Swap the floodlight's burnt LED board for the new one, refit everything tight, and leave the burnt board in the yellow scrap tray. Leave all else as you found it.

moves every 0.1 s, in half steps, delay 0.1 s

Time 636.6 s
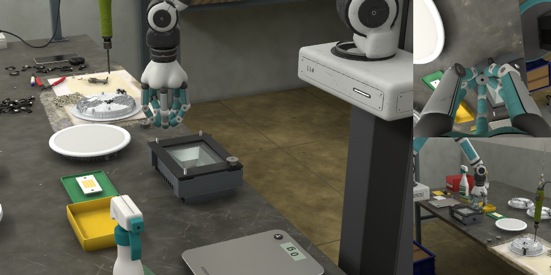C523 R479648627500600499553500415021t500481646i518494646m512515646r490514646l483495646e544507629

R532498554500600500500r507491494l512504493
R531500552501598498500m492489493l512503493
R533502552501598498500
R531508552500600500500
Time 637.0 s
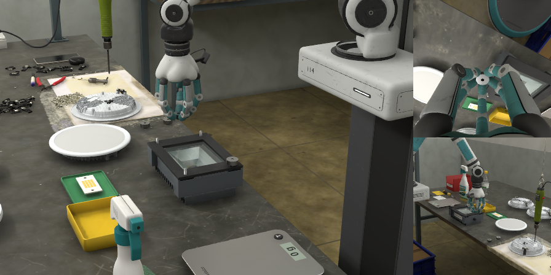C523 R486648639500600499481499402020t500482646i519494646m512515646r490514646l484495646e547505633

R531518550500600500500
R527530543500598500500
R523540536502598500500
R517550527501600498500
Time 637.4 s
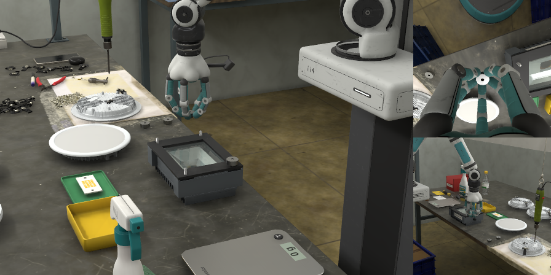C523 R492652649500600499419499442020t500481646i519494646m512515646r490514646l484495646e548505638

R513556520500600500500
R509556512500598500500
R506552507500592500500
R502544501500564500500i486504492r507492495l511503494
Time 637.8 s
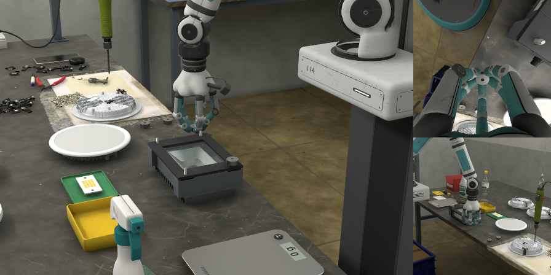C523 R495664654500600499401500514020t500481646i519494646m512515646r490514646l484495646e539511643

R502534500
R502522500i486503493m492490494r506493496l510503495
R502516500500500502500t500506497i490502495m494493496r505496497l507502497
R502508500l507502496
